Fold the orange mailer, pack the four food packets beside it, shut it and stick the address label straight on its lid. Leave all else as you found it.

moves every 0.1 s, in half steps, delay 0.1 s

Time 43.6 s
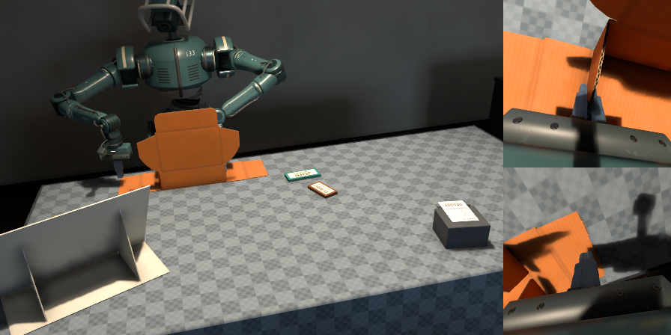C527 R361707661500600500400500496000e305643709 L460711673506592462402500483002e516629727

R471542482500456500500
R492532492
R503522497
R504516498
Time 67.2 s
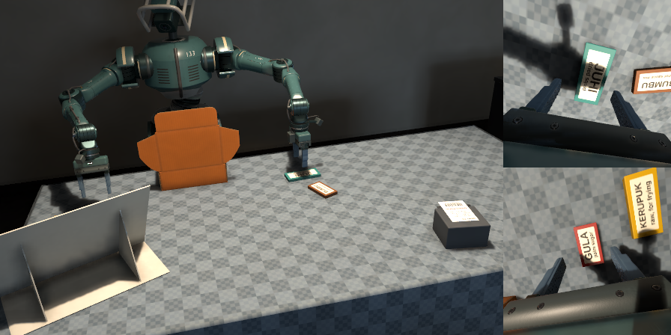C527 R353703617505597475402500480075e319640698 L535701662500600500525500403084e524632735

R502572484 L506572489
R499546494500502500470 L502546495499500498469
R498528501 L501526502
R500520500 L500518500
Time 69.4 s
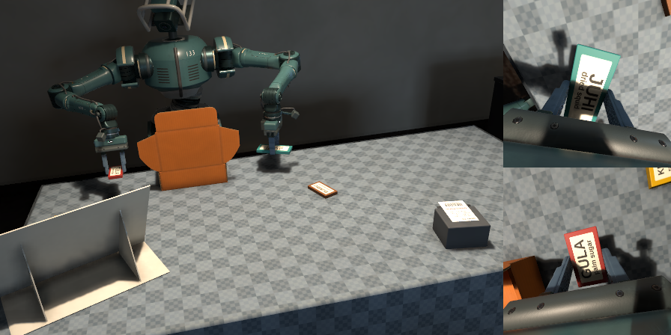C527 R366692647505596474402500482049e304634708 L508691677501600499469499405057e534625748

R577490595502502499500 L400490556503554501500
R591488581 L396488546503554501500
R603486554 L391486529501556502500e471488458
R613482526 L387486511501556502500
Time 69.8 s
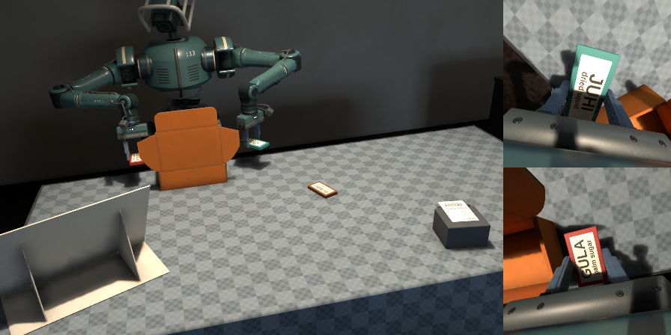C527 R385689670504597474401500483049e312635702 L483688690500600500429500429057e532623745

R621482503 L390486486501554502500
R614484493 L396486464501554502500
R569490493 L400484449500554500500
R523496497 L406484449500550500500
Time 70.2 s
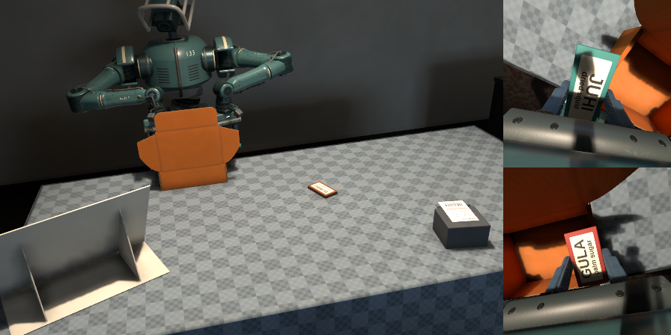C527 R409686671504597475401500483049e332636692 L460685685500600500406500465057e517622728

L443490468498530501500
L480496489
hold
L503500501500500500500
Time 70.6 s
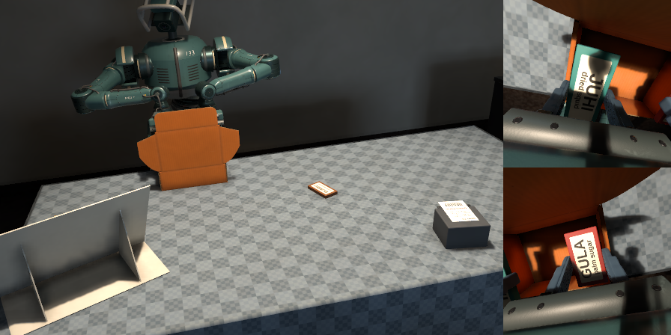C527 R410685671505597475401500483049e332636692 L450683679500600500401500483057e511622723

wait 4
R500498500
hold
hold
hold
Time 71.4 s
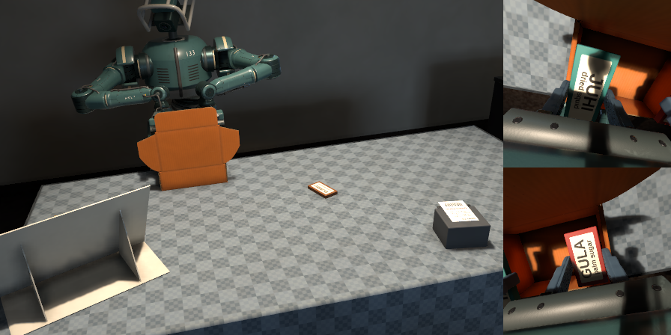C527 R410685671505597475401500483049e332636692 L450683679500600500401500483057e511622723

L466514486
L438532476
R499500498 L446558480
L473580488
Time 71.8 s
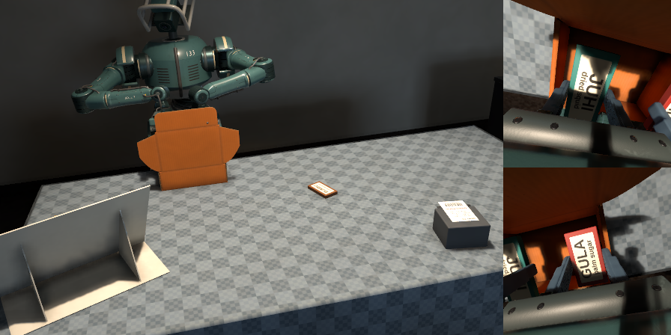C527 R410685671505597475401500483049e332636692 L441688676500600500401500483057e505624719

L493590494e482542494
L499588498e488538498
L500568500
L500548500
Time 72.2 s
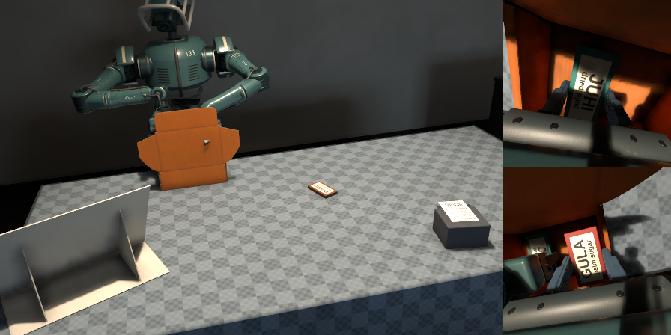C527 R410685670505597475401500483049e332636692 L440708674500600500401500483057e499635717

L500530500
L502522499
L502512499
L501504502
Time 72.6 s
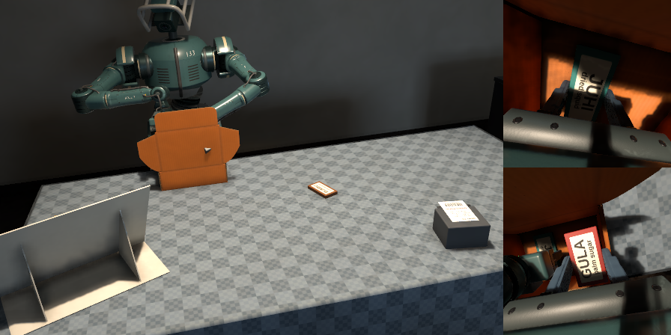C527 R410685671505597475401500483049e332636692 L440713674500600500401500483057e498637717

hold
hold
L501502502500500500513
L501496502
L501470502
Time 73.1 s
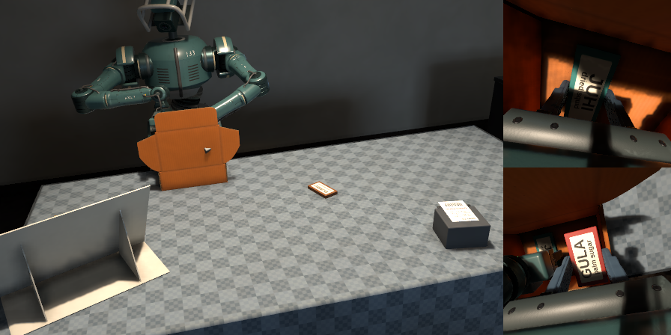C527 R410685670505597475401500483049e332636692 L440713675500600500401500483067e499637717

L500436504
L504412509
L510404518
L524408525
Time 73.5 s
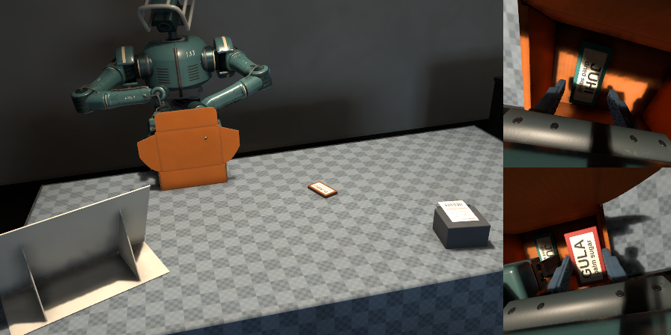C527 R410685670505597475401500483049e332636692 L441696677500600499401500483070e503628718

L539422529500498500511
L574454525490492496500
L606488520478488490500
L621506514474484489500
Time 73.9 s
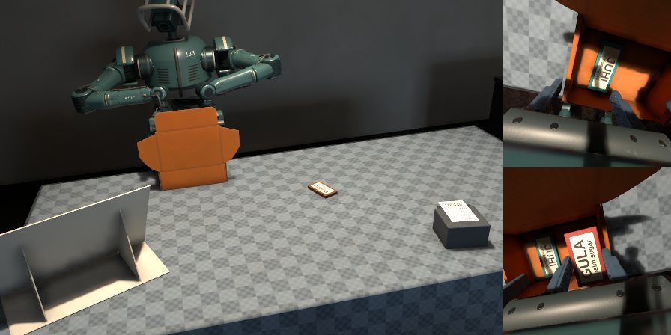C527 R410685670505597475401500483049e332636692 L456685682504600491402502478081e517622728

L622506507472484490500
L618506491473484488500e564494573
Re502496499 L615504475473484488500
L613504459471484488500
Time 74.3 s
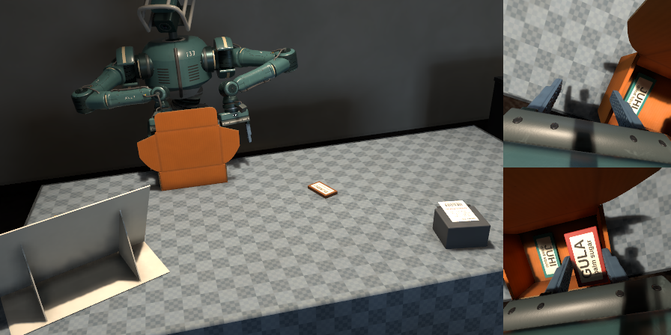C527 R410685670505597475401500483049e332636692 L483686681514595471406504465081e532621745

L608504448471484488500
L607506439471482488500
L602504433471482488500
L598504428471484488500
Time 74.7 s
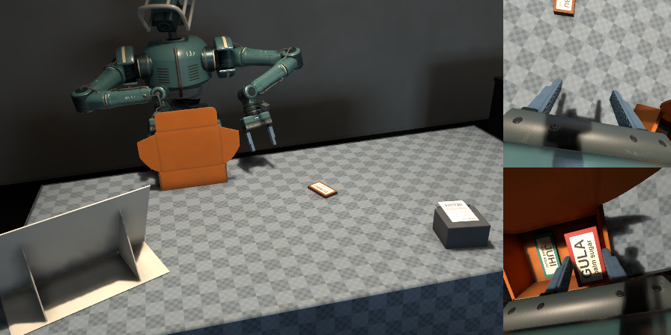C527 R410685670505597475401500483049e332635692 L506687668527585454412502452081e536624752

L595504423474484489500
L595506421481488491500
L592506420487494495500
L592508420
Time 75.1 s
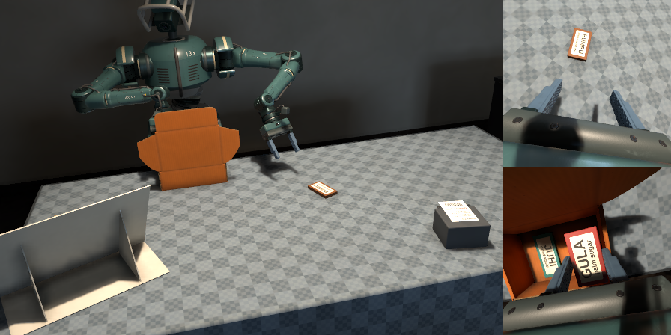C527 R410685670505597475401500483049e332635692 L528688651537575445417500445081e535627749

L589516423
L578538432
L558554447499500498500
L529538472
